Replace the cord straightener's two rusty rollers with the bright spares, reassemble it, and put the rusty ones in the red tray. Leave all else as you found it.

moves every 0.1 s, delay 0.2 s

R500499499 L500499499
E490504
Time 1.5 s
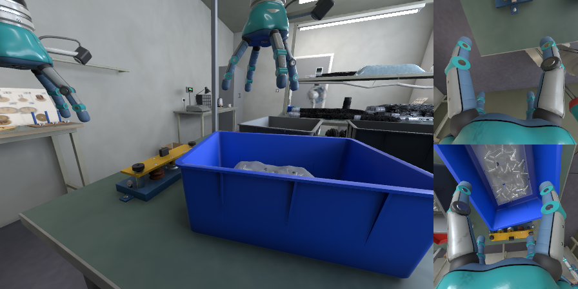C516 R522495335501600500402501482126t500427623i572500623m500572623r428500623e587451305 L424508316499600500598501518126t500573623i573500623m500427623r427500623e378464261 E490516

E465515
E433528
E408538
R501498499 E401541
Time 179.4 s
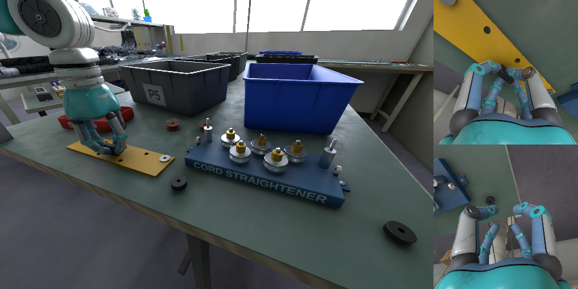C532 R570523272500600500506500400036t500475623i526500623m500525623r475500623e631462234 L444547320500600499537501593005t500510622i519500622m500491622r481500622e376475301 E522532

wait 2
L500495500
L500491500
L500485499
L502481499
L507475498
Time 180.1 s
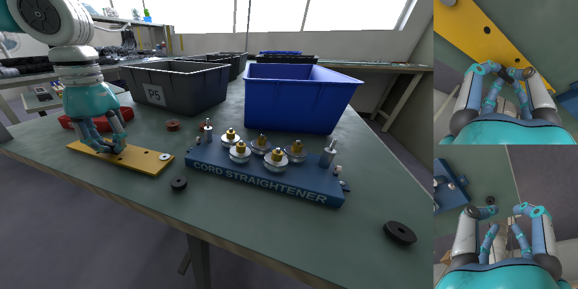C532 R570523272500600500506500400036t500475623i526500623m500525623r475500623e631462234 L444546320500600498537501593004t500510622i519500622m500492622r481500622e376475301 E522532

L513472498
L522473497
L529476495
L534480495
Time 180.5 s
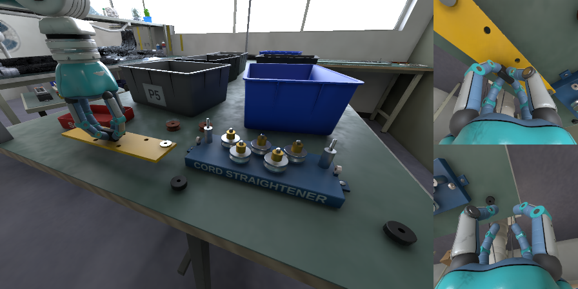C532 R570523272500600500506500400036t500475623i526500623m500525623r475500623e631462234 L447537320500600499537501593004t500510622i519500622m500492622r481500622e377471302 E522532

L536483495
L537487494
L538490494
L539492494
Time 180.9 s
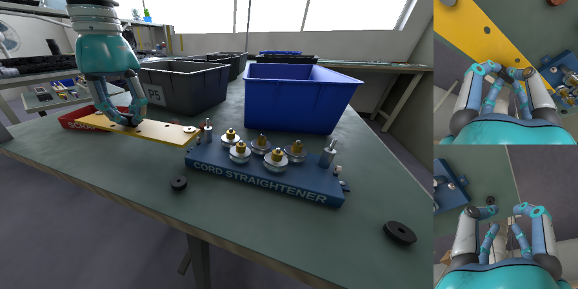C532 R570523272500600500506500400036t500475623i526500623m500525623r475500623e631462234 L460529318500600499537501593004t500510622i519500622m500492622r481500622e388474311 E522532

L539493494
L538494494
L538496494
L538497494
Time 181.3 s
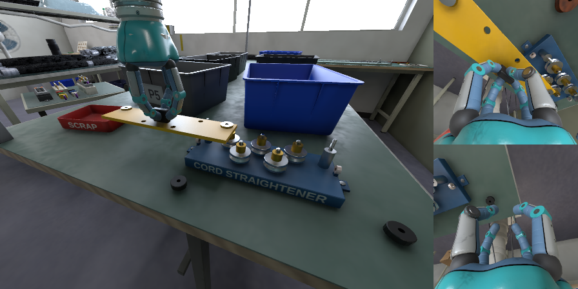C532 R570523272500600500506500400036t500475623i526500623m500525623r475500623e631462234 L477526316500600499537501593004t500510622i519500622m500492622r481500622e405478319 E522532

L539497494
L539497494e540499506
Re499495500 L538498494t500465467i456501455r544501456
L537498495
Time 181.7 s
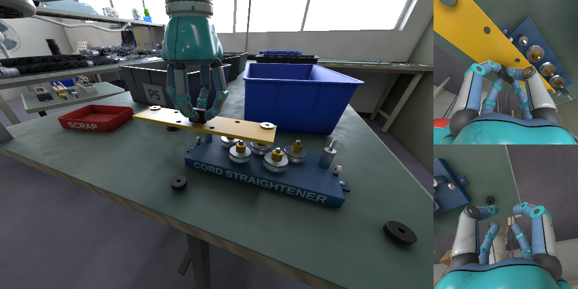C532 R570523272500600500506500400036t500475623i526500623m500525623r475500623e631462234 L493525314500600499537501593004t500510622i519500622m500492622r481500622e422480324 E522532

L535497495
L531497495i456501455r544501456
L526498495i456501455r544501456
L519498497i456501455r544501456
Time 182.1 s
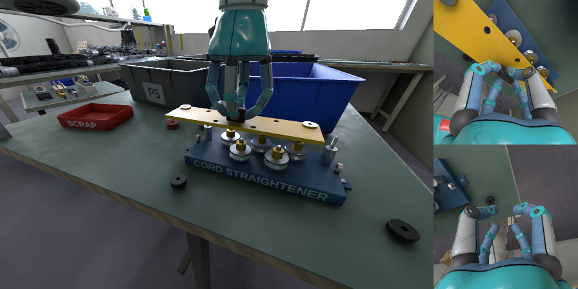C532 R570521272500600500506500400036t500475623i526500623m500525623r475500623e631460234 L510524312500600499537501593004t500510622i519500622m500492622r481500622e439479325 E522532

L513497498i456501455r544501456
L507497498i456501455r544501456
Li456501455r544501456
L500498499500499500500i456501455r544501456
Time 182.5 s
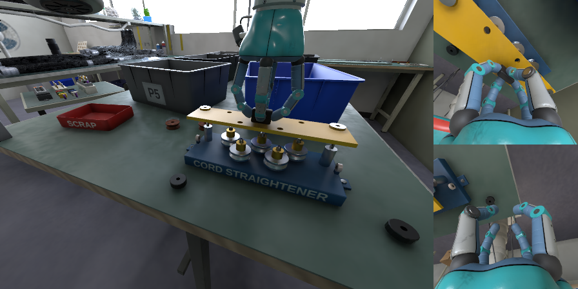C532 R570522272500600500506500400036t500475623i526500623m500525623r475500623e631460234 L519524311500600499537501593004t500510622i519500622m500492622r481500622e447478324 E522532

Li456502455r544502456
Li456502455r544502456
L499498499i456502455r544502456
L499499499i456502455r544502456
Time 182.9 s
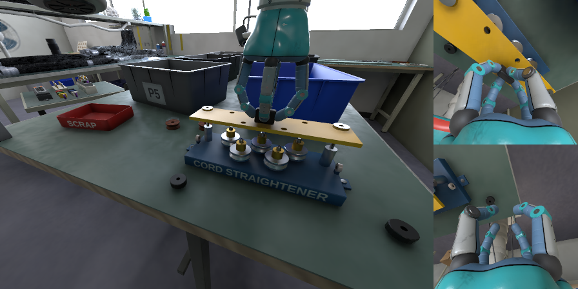C532 R570522272500600500506500400036t500475623i526500623m500525623r475500623e631460234 L519524311500600499537501593004t500510622i519500622m500492622r481500622e448478324 E522532

L499501499501501500500i456502455r544502456
L499502499i456502455r544502456
L499502499i456502455r544502456
L500502499i456502455r544502456
L500502499i456502455r544502456
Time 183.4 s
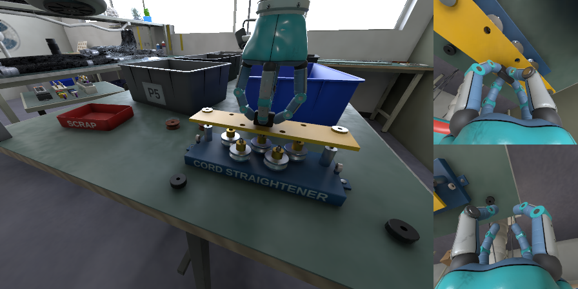C532 R570522272500600500506500400036t500475623i526500623m500525623r475500623e631460234 L519525311500600499537501593004t500510622i519500622m500492622r481500622e448479324 E522532

L500502499i456502455r544502456
L499501500i456502455r544502456
Li456502455r544502456
Li456502455r544502456
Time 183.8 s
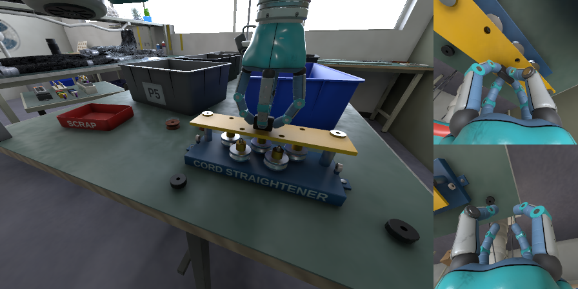C532 R570522272500600500506500400036t500475623i526500623m500525623r475500623e631460234 L519527311500600499537501593004t500510622i519500622m500492622r481500622e448480323 E522532

Li456502455r544502456
Li456502455r544502456
L500498499i456502455r544502456
L500501499i456502455r544502456
L500504499i456502455r544502456
L500505499i456502455r544502456
L500505499i456502455r544502456
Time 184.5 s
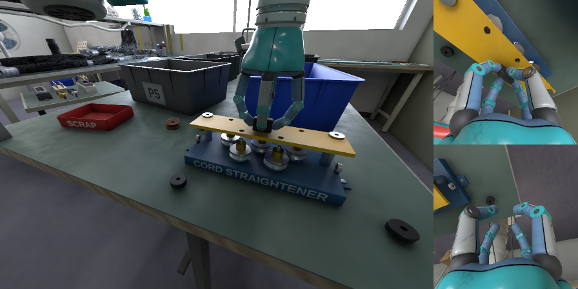C532 R570522272500600500506500400036t500475623i526500623m500525623r475500623e631460234 L519528311500600499537501593004t500510622i519500622m500492622r481500622e448480323 E522532

L499505499i456502455r544502456
L499505499i456502455r544502456
Li456502455r544502455
Li456502455r545502455
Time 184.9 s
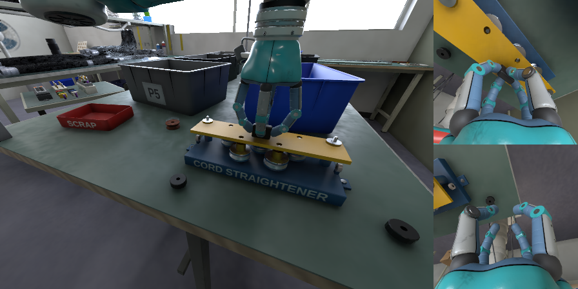C532 R570522272500600500506500400036t500475623i526500623m500525623r475500623e631460234 L519531311500600499537501593004t500510622i519500622m500492622r481500622e448482323 E522532

Li456502455r544502455
Li456502455r544502455
R498499500500499500500t500499500m500501500r499500500 L500499499t500471477i462502469m500537463r538502469
R492500503500493500500 Lt500489494i484501493m500516491r516501493
R485503507500486500500 Lt500501500i500500501m500499500r500500501
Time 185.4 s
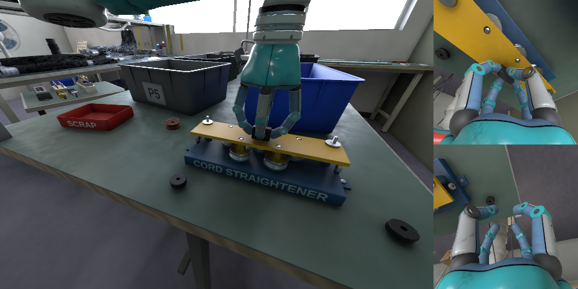C532 R570522272499600500506500400036t500475623i526500623m500525623r475500623e631460234 L519532311500600499537500593004t500509622i519500622m500492622r481500622e448483323 E522532

R479512510500483500500m500501500 Lt500502500i502500500m500498500r498500500
R477521511500483500500 Lt500503499i502500499m500498499r498500499
R482529508501483500500 Lt500503499i503500499m500497499r497500499
R488532505501483500500 Lt500514500i511500500m500484499r488500500
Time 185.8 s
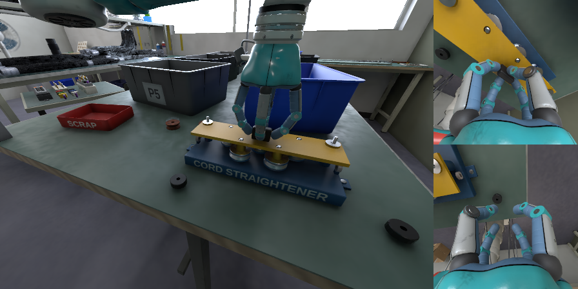C532 R563526275500600499526500403038t500474623i526500623m500526623r474500623e627463240 L519532311500600500537500593010t500512623i522500623m500489623r478500623e448483323 E522532

R495528501500483500500 Lm500484500
R498519500500484500500 Li506500501m500488501r493500501
R499509499501490500500 L499498499i499500501r500500501
R499502499501496500500 Li496500500r505500500
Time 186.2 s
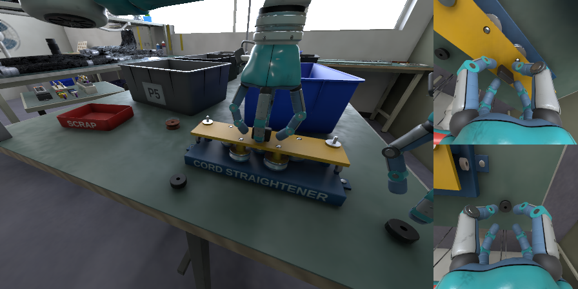C532 R559538277500600499549499413039t500474623i526500623m500526623r474500623e623471246 L519532311500600499537501593035t500525623i530500623m500476622r469500623e448483323 E522532

Li496500500r505500500
L500498499
L500497500
L500494499
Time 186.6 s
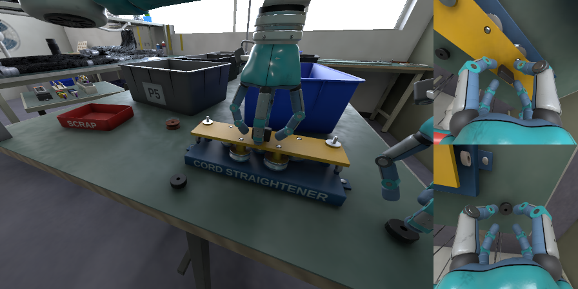C532 R558540278500600500555500416039t500474623i526500623m500526623r474500623e623473247 L519532311500600499537501593040t500526623i528500623m500473623r472500623e448483323 E522532

L500488499
L498482499500499500500
L488482495500493500500
L476485491500487500500
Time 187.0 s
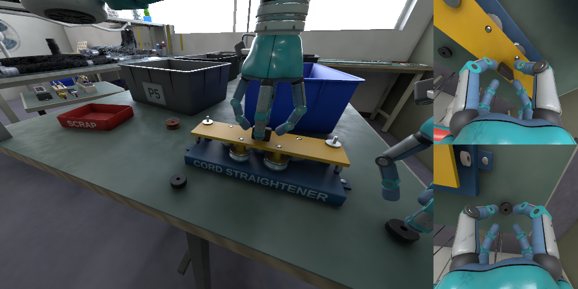C532 R558540277500600500555500416039t500474623i526500623m500526623r474500623e623473247 L519529311500600499537501593040t500526623i527500623m500473623r473500623e448481323 E522532

L465492488499483500500
L460499486499483500500
L458504486500483501500
L459506486500483501500
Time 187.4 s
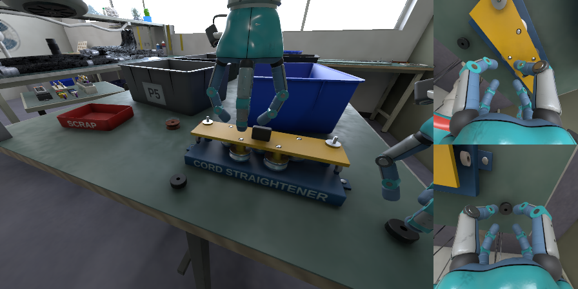C532 R558540277500600500555500416039t500474623i526500623m500526623r474500623e623473247 L508524307500600499518501598040t500526623i527500623m500473623r473500623e440479325 E522532

L461511486500483500500
L463516487499483500500
L471521490499484500500
L481523493500484501500
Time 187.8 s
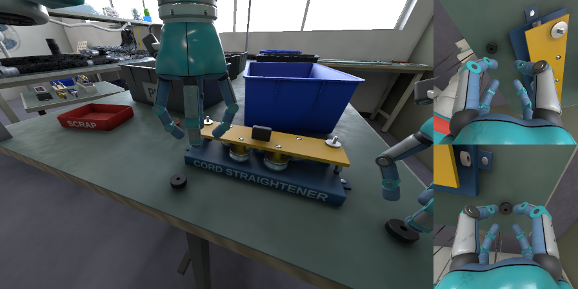C532 R558540277500600500555500416039t500474623i526500623m500526623r474500623e623473247 L491529301501600500493500600040t500526623i527500623m500473623r473500623e424482324 E522532

L490521496500483501500
L495516498500484500500
L498508499500490500500
hold
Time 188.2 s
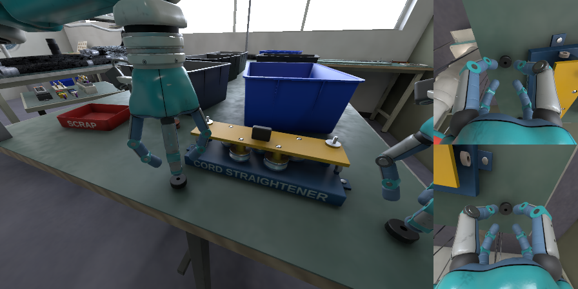C532 R558540277500600500555500416039t500474623i526500623m500526623r474500623e623473247 L484538299500600499469501595040t500526623i527500623m500473623r473500623e414488321 E522532

hold
hold
R500505499 L500505500
R500512499 L501511499
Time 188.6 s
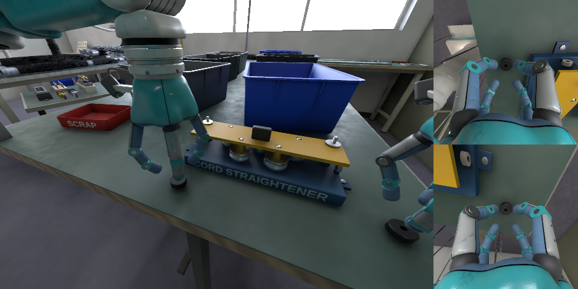C532 R558540277500600500555500416039t500474623i526500623m500526623r474500623e623473247 L483540299500600499463501593040t500526623i527500623m500473623r473500623e414490321 E522532

R501516499 L501516499
R500517499 L500516499
R500515499 L500514499
R500511499 L500511499
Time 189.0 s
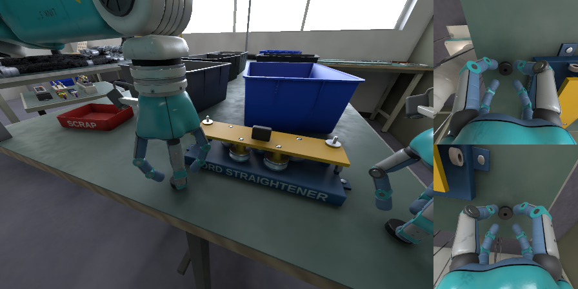C532 R559545277500600500555500416039t500474623i526500623m500526623r474500623e622475247 L484545299500600499464501593040t500526623i527500623m500473623r473500623e414492320 E522532

R500505499 L500505499
L499501499
hold
hold
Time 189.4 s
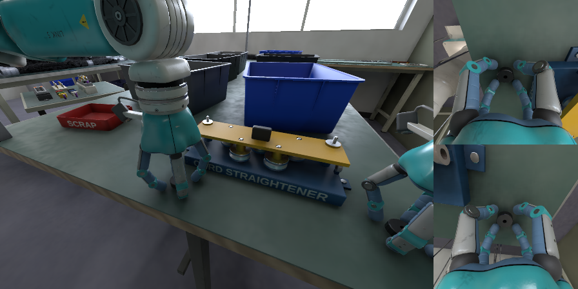C532 R559550277500600500555500416039t500474623i526500623m500526623r474500623e622479247 L484549299500600499464501593040t500526623i527500623m500473623r473500623e414495319 E522532

R499499500t500504500i497500500m500496500r504500500 Lt500497500i496500500m500504500r504500500
Rt500505500i496500500m500495500r505500500 Lt500496500i495500500m500505500
Rt500505500r505500500 Lm500505500r505500500
Rt500505500i496500500m500495500r505500500 Lt500496500i495500500m500505500r505500500
Rt500505500i496500500m500495500r505500500 Lt500496501i495500500m500505500r505500500
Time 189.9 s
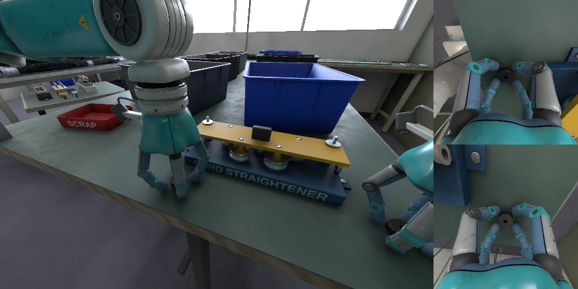C532 R558550277500600500555500416032t500478623i523500623m500523623r477500623e622479247 L484549299500600499464501593033t500524623i524500623m500477623r476500623e414495319 E522532

Rt500505500i496500500m500495500r505500500 Lt500496501i495500500m500505500r505500500
Rt500499500i496500500m500499500r506500500 Lt500496500i495500500m500506500r505500500
Rt500502499i499500500m500498499r503500499 Lt500494500i499500500m500501500r503500500
Rt500512494i485500493m500483492r517500491 Lt500489495i486500493m500515492r514500493
